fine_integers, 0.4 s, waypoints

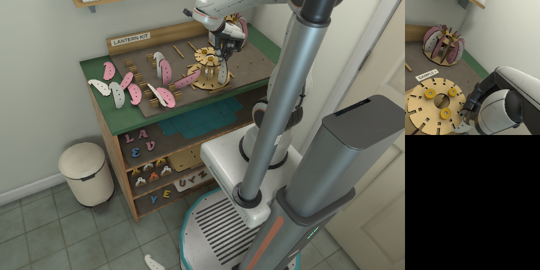R 498 -96 1024, 3 -6 -100, 29 -96 6, 0, tips 21 57 176, 34 78 178, 9 77 178, -14 61 80, -31 59 73. Base. Camera -336 526 1699, 55 -37 -75, -49 -87 7
49785,-9584,102366,30464,4483,295,0,2149,5668,17618,3367,7810,17750,903,7684,17758,-1432,6137,7978,-3093,5909,7266,0,0,0

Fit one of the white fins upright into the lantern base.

49940,-9468,101850,30519,4477,554,0,2542,9015,16140,2984,6197,17070,741,5913,16866,-1455,6184,7944,-3023,5900,7269,13,-9,0
